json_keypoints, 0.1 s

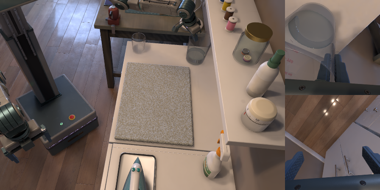R 725 -239 150, 0 0 -100, 0 100 0, 110. L 651 703 109, 18 38 -91, -95 32 -6, 7. Camera 1216 -183 929, -44 41 -80, 65 76 3
{"right": {"points": [725.6, -238.4, 270.1, 725.3, -303.6, 150.2, 725.4, -173.6, 150.0]}, "left": {"points": [628.8, 656.9, 217.7, 637.8, 707.3, 108.3, 663.4, 698.7, 109.8]}}

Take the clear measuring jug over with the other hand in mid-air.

{"right": {"points": [724.9, -239.1, 270.3, 724.9, -304.1, 150.3, 724.9, -174.1, 150.3]}, "left": {"points": [629.4, 656.8, 237.6, 642.2, 706.1, 128.5, 661.5, 699.6, 129.8]}}
